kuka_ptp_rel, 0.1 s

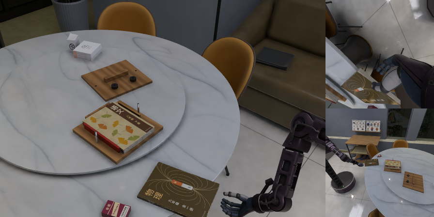R joints 11 75 -71 109 -17 -65 -51, 346 -463 -17, 75 -66 0, 0 0 -100, 29, tips 13 19 104, 18 61 105, 4 60 105, -10 61 102, -23 63 91. Torso joints 659. Base. Camera 798 190 1020, -23 -74 -63, -96 28 2

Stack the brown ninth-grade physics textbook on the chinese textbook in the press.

PTP_REL {A1 0.75, A2 0.03, A3 0.40, A4 -1.48, A5 0.81, A6 1.67, A7 -0.68}
GRIP(29.9)
